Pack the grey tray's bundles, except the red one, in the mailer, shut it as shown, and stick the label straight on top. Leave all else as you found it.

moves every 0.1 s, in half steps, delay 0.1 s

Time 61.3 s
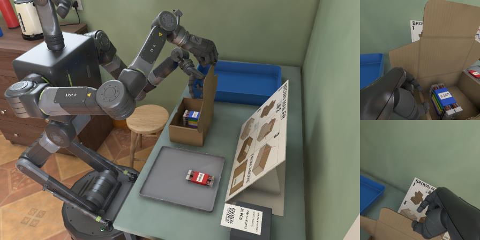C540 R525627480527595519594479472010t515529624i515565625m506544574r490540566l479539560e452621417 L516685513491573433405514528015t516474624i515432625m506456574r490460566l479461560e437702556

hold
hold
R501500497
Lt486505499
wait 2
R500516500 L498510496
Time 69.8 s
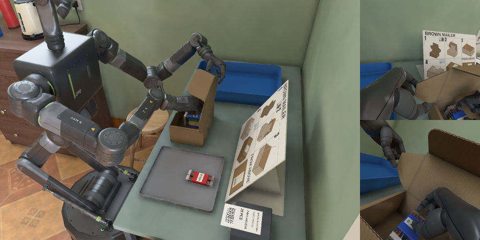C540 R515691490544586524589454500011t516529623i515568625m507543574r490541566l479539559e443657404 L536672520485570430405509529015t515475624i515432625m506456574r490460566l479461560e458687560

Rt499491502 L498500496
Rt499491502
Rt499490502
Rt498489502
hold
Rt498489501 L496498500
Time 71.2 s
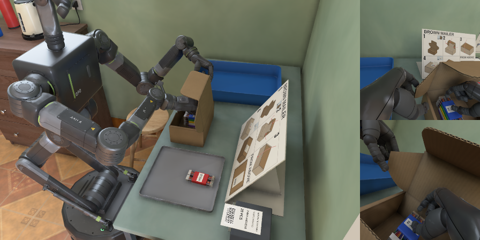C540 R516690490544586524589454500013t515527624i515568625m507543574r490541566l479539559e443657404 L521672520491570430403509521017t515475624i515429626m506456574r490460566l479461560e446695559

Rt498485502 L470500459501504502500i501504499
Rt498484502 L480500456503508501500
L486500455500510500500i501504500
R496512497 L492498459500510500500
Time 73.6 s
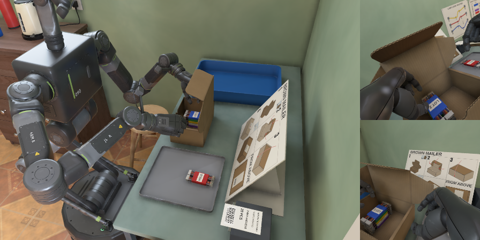C540 R495673446527577558596483478016t515525624i515568625m507543574r490541566l479539559e408646362 L512682495521587455424544548016t515475624i515432625m506456574r490460566l479461560e433704552

R541480440515506508500 L511544487e489502522
R568486467508502503500 L503532501
R577492492 L499520503
R568500514
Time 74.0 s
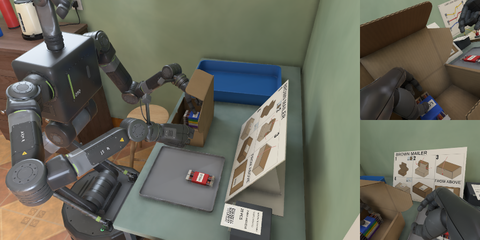C540 R503669432526570566596491472016t515525624i515568625m507543574r490541566l479539559e405642360 L515690490524586456426546549014t515473624i515432625m506456574r490460566l479461560e431704553

R542510542e551506530 Lt499504501
R516516557 Lt499506501
R501510542 L501506502t498507501
Lt498508501
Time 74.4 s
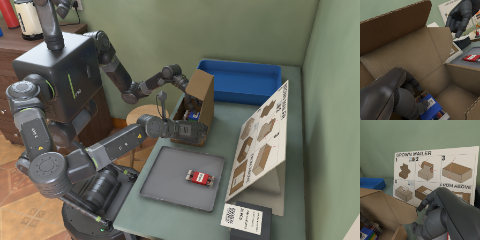C540 R513671440525570566596491473016t515525624i515568625m507543574r490541566l479539559e415643366 L515691490524586456426546549011t516470623i515432625m506456574r490460566l479461560e430705553

Lt498509501
Lt497510502
Lt497510502
Lt497511502
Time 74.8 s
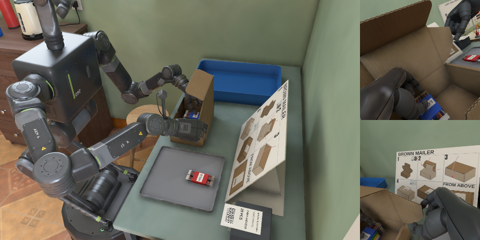C540 R513671441526570566596491472016t515525624i515568625m507543574r490541566l479539559e416644367 L516691490524586455426546549012t516471623i515432625m506456574r490460566l479461560e430705553

R499500503 Lt497511502
R500500504 Lt497512502
Lt497513502
Lt497513502
Lt497514502
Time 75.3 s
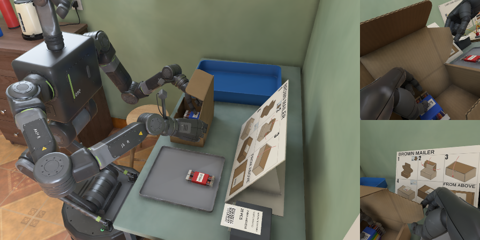C540 R513672442526570566596491472016t515525624i515568625m507543574r490541566l479539559e416644367 L516690490524586455426546549013t515472624i515432625m506456574r490460566l479461560e430705553

hold
R489498505500502500500 L499510503t497514501
R471500513500504500500 L499512503t497515501
R458500519500506500500 L499514503
R457500526500506500500
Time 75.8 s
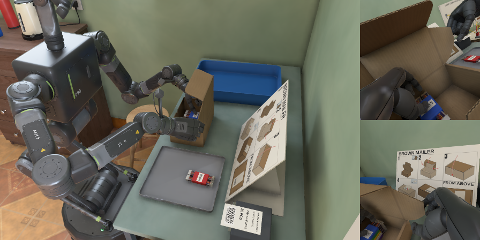C540 R509672443527570566595491470016t515525624i515568625m507543574r490541566l479539559e415645366 L516690490524586455426546549013t515472624i515432625m506456574r490460566l479461560e430705553

R463500533500506500500 Lt497516501
R466500540 Lt497517502
R474500545502502499500e513512511
R481500550 Lt497517502
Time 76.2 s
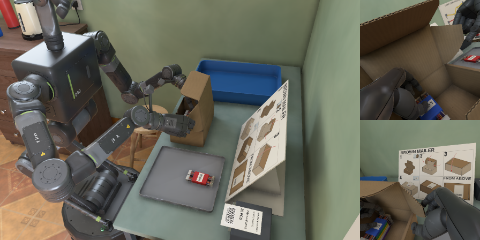C540 R501672450530570565594491466017t515525624i515570626m507543574r490541566l479539559e413649366 L516690490524586455426546549014t515473624i515432625m506456574r490460566l479461560e430705553

R491500552500498500500i500497500
R501500554498494501500i500497500 Lt497518501
R508500550498492501500i500497500 L499514503
R514502545500490500500 Lt497519501
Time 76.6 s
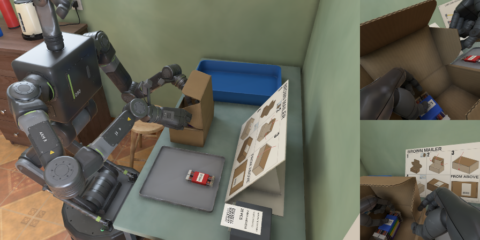C540 R500672460529570565594491468016t515525624i515569626m507543574r490541566l479539559e419652371 L516690490524586455426546549014t515473624i515432625m506456574r490460566l479461560e430705553

R515500533500492500500
R510498520 Lt497519502
R499496494501502502500
R487494462502508504500e474488475
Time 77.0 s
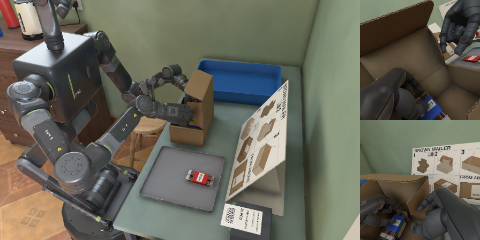C540 R502672465526570566595491471015t515525624i515566625m507543574r490541566l479539559e423652374 L516690490524586455426546548014t515473624i515432625m506456574r490460566l479461560e430705553

R489490438502510504500i500501499e463480463 Lt496520501
R503486431502508504500e464476465
R517480437501500511500t500505500i500497500 L497502504
R531472450505494522500t500501500i500501501 L495478507
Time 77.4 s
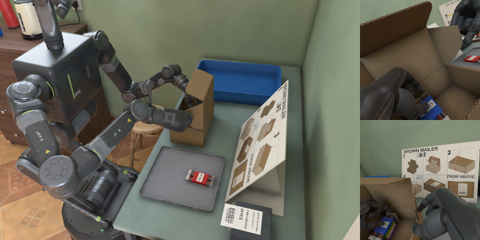C540 R501670453528570566594495466015t515525624i515567625m507543574r490541566l479539559e417649369 L515690490524586455426546549015t514474624i515432625m506456574r490460566l479461560e430705553

R536470461504490529500t501510498i501492499m500500499r500500499l500500499 L484458522500500504500t498517501
R537468467501486533500t502520494i503481494m500500497r500500497l500500498 L471446544496498506500t500505500
R537470485498484530500t504529488i505472488l501500497 L461450569491496514500t503488499
R541474506498482526500t503523491i504479491m500500497r500500497 L460464588487496523500t503483499
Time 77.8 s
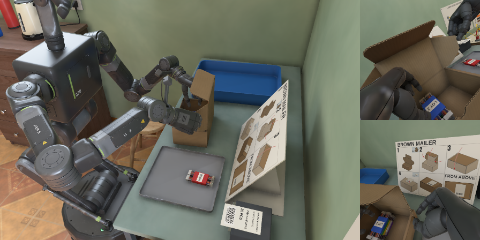C540 R509664444506573568595516474000t516539621i517553622m507543572r490541564l479539558e419638368 L511681496521586454423544547033t512492625i515432625m506456574r490460566l479461560e433703556

R544480525497482524500t499489504i498512504m500500502r500500502l500500502 L470476594482494527500e489492544
R549482533496482522500t499486504i498515505r500500502l500500502 L488480590480494531500t501492499e497490533
R539484532497486515500t500486504 L503484580480494531500e510486529
R517492516499494507500m499500502r500500502l500500501 L511484569482494530500e519484524
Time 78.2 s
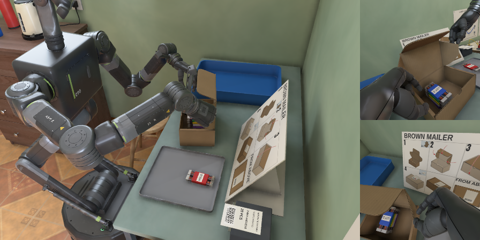C540 R518660449484573566594532487004t515533623i516561625m507543573r490540564l479539559e433632380 L506676515506582444414533538016t515476624i515432625m506456574r490460566l479461560e431701565

L519480560482494530500
Rt500500501 L532472549482494530500
Rt500501500 L544470538483494529500t500497500i500504500
L551472525485496528500
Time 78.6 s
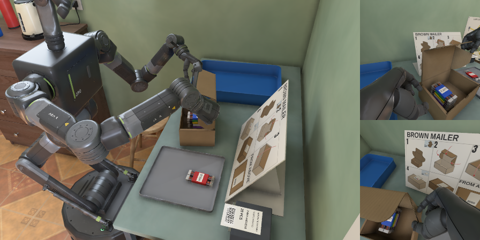C540 R519660450482573566593534488010t515529625i516564625m506543575r490540566l479539559e436631384 L512671527492573432406517531015t515474624i515432625m506456574r490460566l479461560e437697570

L556472507489498531500i500504500
L559472488494500532500t500501500i500501500
L561476473496500536500t501492498i501508498m500500499r500500499l500500499
L556480464497502538500t500499500i500501500m500500501r500500501l501500500
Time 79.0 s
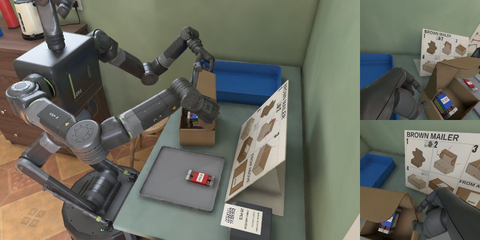C540 R519660450482573566593534488009t515530624i516564625m506543575r490540566l479539559e436631384 L524666527475564427404496529011t515472624i515436625m506457574r490460566l479461560e452687571

L548484457497504533500t501496499i501505499m499500500r500500499
L537486454494506528500t501488497i502513496m500500498r500500498l500500498
L528486450490508525500t500501500i500501500m500499500r499500500l499500500
L524486445489508526500t500493498i501506498m500500498r500500499l500500499
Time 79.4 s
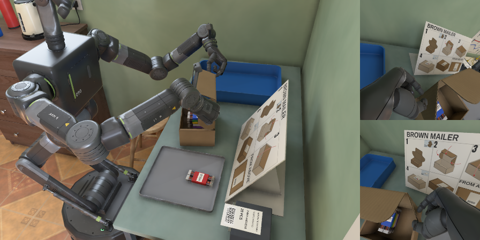C540 R519660450482573566593534488009t515530624i516564625m506543575r490540566l479539559e436631383 L533662518457552426410474534000t516463622i517446623m506457573r490460565l479461559e466676565

L517488455492506520500t499507503i498490503m500500502r500500502l500500501
L507492478t499505502
L498496496498500501500r500500501
L496498500
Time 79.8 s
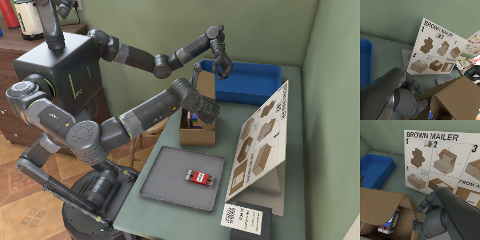C540 R519660450482573566593534488009t515530624i516564625m506543575r490540566l479539559e436631383 L537660511449543426414466539005t515468624i515439625m506456575r490460566l478461559e472670558

hold
Li500499500
hold
R495498496
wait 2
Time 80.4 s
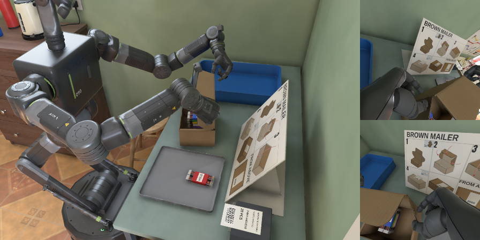C540 R519660450482573566593534488009t515530624i516564625m506543575r490540566l479539559e436631383 L536661511449543425414466539008t515470624i515437625m506456575r490460566l478461559e472670558

hold
R499488494
R503480487
R514486484
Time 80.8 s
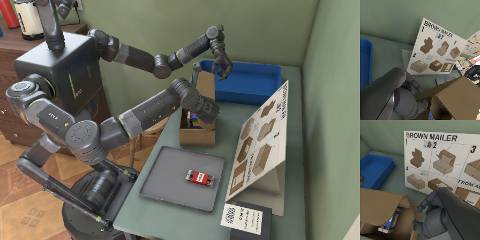C540 R519658449482573566593534488009t515530624i516564625m506543575r490540566l479539559e436631383 L536661511449543425414466539008t515470624i515437625m506456575r490460566l478461559e472670558

R526500485500496500500
R534506496500488500500
R539506509500480500500
R540506520499474498500 Lt501500500
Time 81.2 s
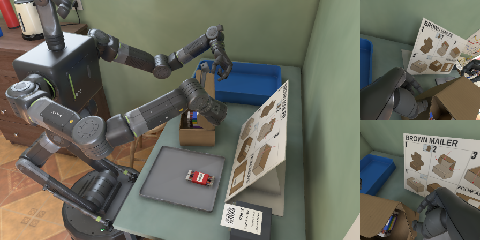C540 R525659447478573565594534493009t515530624i516564625m506543575r490540566l479539559e439631388 L536661511449543425414466539008t514470624i515437625m506456575r490460566l478461559e472670558

R537504524499474498500
R520500517499484498500
R505498504
hold
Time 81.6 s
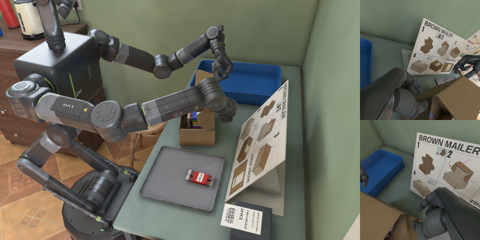C540 R532660451469573560594534507009t515530624i516564625m506543575r490540566l479539559e448629403 L537661511449543425414466539008t515470624i515437625m506456575r490460566l478461559e472670558

hold
hold
hold
R496498502
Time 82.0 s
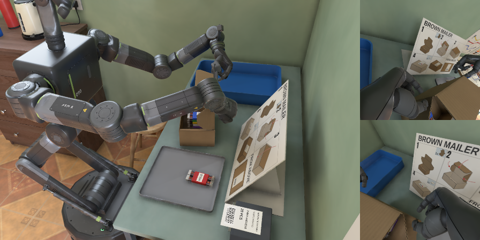C540 R532660451469573560594534507009t515530624i516564625m506543575r490540566l479539559e448629403 L536661511449543425414466539008t515469624i515437625m506456575r490460566l478461559e472670558

hold
R496498500
hold
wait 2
R489498505503496501500 L488498504500486500500
